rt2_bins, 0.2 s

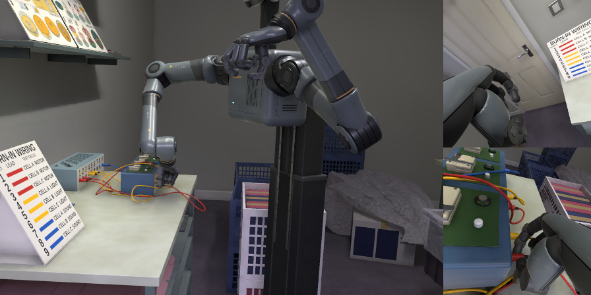R 306 -327 852, 26 -22 -94, -78 -62 -6, 0, tips 12 38 106, 25 55 109, 6 45 63, -14 43 57. L 389 441 1298, 20 -2 -98, -97 11 -20, 10, tips 18 -28 107, 26 -65 109, 6 -44 75, -13 -40 67. Base. Camera 922 1381 1307, -45 -88 -16, -89 45 4

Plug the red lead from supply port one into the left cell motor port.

0 129 128 128 128 128 128 255 128 128 128 128 128 128 128 128 128 128 128 128 128 128 128 128 128 128 228 128 128 128 128 128 128 128 128 128 128 128 128 128 128 128
